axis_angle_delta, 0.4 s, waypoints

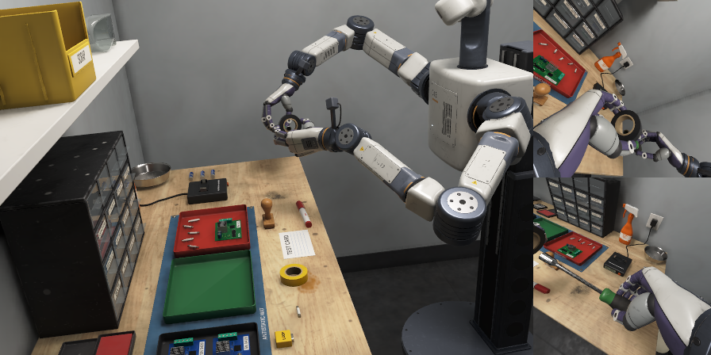R 569 -210 166, 0 40 -92, 100 4 2, 24, tips 15 27 124, 21 65 126, 4 67 125, -13 67 121, -27 62 109. L 569 -8 229, 9 -100 3, -97 -8 24, 54, tips 15 -11 124, 24 -80 126, 6 -80 126, -11 -43 56, -22 -42 51. Base. Camera 798 1356 684, -10 -91 -40, -98 15 -9

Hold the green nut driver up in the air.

right position: 0.0 0.0 0.0; rotation: 1.00 0.08 -0.02 0.1; gripper: 1.0; thumb: 0.0 2.8 -1.0; index: -0.1 -1.6 -0.5; middle: 0.0 -1.0 -0.3; ring: 0.0 -0.3 -0.1
left position: 0.1 -7.9 -3.7; rotation: -0.99 0.12 0.01 1.6; gripper: 3.9; thumb: 0.1 -2.1 -0.3; index: -0.1 1.0 -0.1; middle: 0.0 1.1 -0.3; ring: 0.0 0.0 0.0; little: 0.0 0.0 0.0
base: 0.0 0.0 0.0
